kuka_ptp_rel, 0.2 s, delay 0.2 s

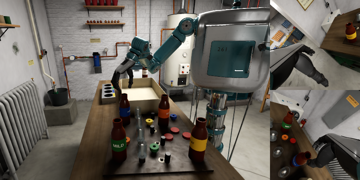R joints 11 38 14 113 18 -96 34, 427 -484 214, 0 0 -100, 78 -62 0, 46, tips 15 16 124, 23 77 125, 6 77 125. L joints 64 38 -68 125 38 -97 73, 436 130 260, 0 0 -100, -100 0 0, 96, tips 15 12 123, 21 -106 124, 4 -106 125. Torso joints 473. Base. Camera 1066 -166 453, -87 -35 -34, -37 93 -1

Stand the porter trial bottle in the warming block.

R: PTP_REL {A1 -1.32, A2 -0.73, A3 -0.10, A4 -0.76, A5 -0.77, A6 2.06, A7 0.03}
R: GRIP(45.5)
R: SET_thumb({thumb_x 0.0, thumb_y 2.1, thumb_z 0.0})
R: SET_index({index_x 0.0, index_y -1.0, index_z 0.0})
R: SET_middle({middle_x 0.0, middle_y -1.6, middle_z 0.0})
